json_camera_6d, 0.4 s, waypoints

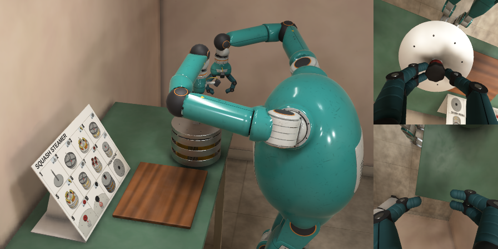R 144 -139 2172, -2 87 49, -100 2 -7, 50, tips 0 -34 131, 12 33 132, -12 33 132. L 42 -54 1910, -2 87 50, 7 50 -86, 30, tips 0 25 145, 12 -22 146, -12 -23 147. Base. Camera 1097, 2 -87 -49
{"right": {"position": [0.144, -0.139, 2.172], "rotation": [0.075, 0.489, -0.869, -0.997, 0.020, -0.075], "gripper": 0.050, "thumb": [0.000, -0.034, 0.131], "index": [0.012, 0.033, 0.132], "middle": [-0.012, 0.033, 0.132]}, "left": {"position": [0.042, -0.054, 1.910], "rotation": [0.997, -0.017, 0.074, 0.073, 0.500, -0.863], "gripper": 0.030, "thumb": [0.000, 0.025, 0.145], "index": [0.012, -0.022, 0.146], "middle": [-0.012, -0.023, 0.147]}, "base": [0.000, 0.000, 0.000]}

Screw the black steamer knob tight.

{"right": {"position": [0.144, -0.139, 2.172], "rotation": [0.075, 0.489, -0.869, -0.997, 0.020, -0.075], "gripper": 0.050, "thumb": [0.000, -0.034, 0.131], "index": [0.012, 0.033, 0.131], "middle": [-0.012, 0.033, 0.132]}, "left": {"position": [0.041, -0.054, 1.911], "rotation": [0.845, -0.245, 0.475, 0.534, 0.432, -0.727], "gripper": 0.037, "thumb": [0.000, 0.029, 0.145], "index": [0.012, -0.027, 0.146], "middle": [-0.012, -0.027, 0.147]}, "base": [0.000, 0.000, 0.000]}
